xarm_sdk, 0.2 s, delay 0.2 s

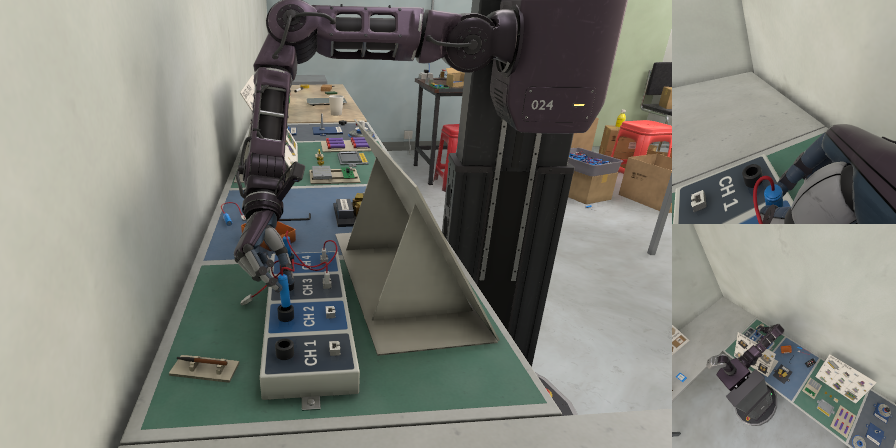R 391 -461 98, 42 57 -71, 80 -60 -1, 4, tips 14 27 105, 13 49 106, 6 37 53, -9 36 47, -18 35 43. Base. Camera 977 -340 460, -91 -6 -41, -6 100 0
arm.set_servo_cartesian([390.7, -460.8, 98.5, -179.0, -44.8, 52.4])
arm.set_gripper_position(38)
arm.move_thumb(14.3, 27.2, 104.6)
arm.move_index(13.1, 49.2, 105.8)
arm.move_middle(5.8, 37.5, 52.8)
arm.move_ring(-8.7, 35.9, 47.1)
arm.move_little(-18.4, 35.4, 43.4)
base.move(0.0, 0.0, 0.0)

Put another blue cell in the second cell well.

arm.set_servo_cartesian([389.1, -459.9, 91.0, -184.9, -42.3, 56.5])
arm.set_gripper_position(0)
arm.move_thumb(14.1, 36.3, 101.7)
arm.move_index(14.4, 40.0, 102.7)
arm.move_ring(-8.8, 36.0, 46.9)
arm.move_little(-18.1, 35.3, 43.6)
